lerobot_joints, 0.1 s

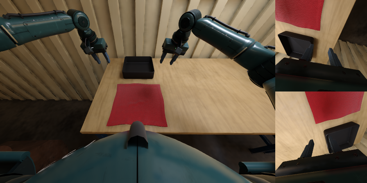R joints 88 34 -74 79 82 -88 46, 592 -168 1009, 25 14 -96, 1 99 15, 50. L joints 107 36 -104 76 102 -73 35, 598 198 1008, 24 -14 -96, 7 99 -13, 50. Torso joints 361. Base. Head 0 48. Camera 108 0 1287, 67 0 -74, 0 -100 0
{"right_j1.pos": 88.4, "right_j2.pos": 34.1, "right_j3.pos": -74.1, "right_j4.pos": 79.2, "right_j5.pos": 81.6, "right_j6.pos": -88.1, "right_j7.pos": 45.6, "right_grip.pos": 46, "left_j1.pos": 106.7, "left_j2.pos": 36.4, "left_j3.pos": -104.2, "left_j4.pos": 76.3, "left_j5.pos": 102.0, "left_j6.pos": -73.3, "left_j7.pos": 35.4, "left_grip.pos": 45, "t1.pos": 361.3, "forward.pos": 0.0, "left.pos": 0.0, "turn_left.pos": 0.0, "pan.pos": -0.1, "tilt.pos": 48.1}

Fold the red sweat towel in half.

{"right_j1.pos": 88.4, "right_j2.pos": 34.2, "right_j3.pos": -74.1, "right_j4.pos": 79.2, "right_j5.pos": 81.6, "right_j6.pos": -88.1, "right_j7.pos": 45.6, "right_grip.pos": 46, "left_j1.pos": 106.7, "left_j2.pos": 36.4, "left_j3.pos": -104.2, "left_j4.pos": 76.3, "left_j5.pos": 102.0, "left_j6.pos": -73.4, "left_j7.pos": 35.4, "left_grip.pos": 45, "t1.pos": 361.3, "forward.pos": -1.0, "left.pos": 6.5, "turn_left.pos": 0.1, "pan.pos": -0.1, "tilt.pos": 48.0}
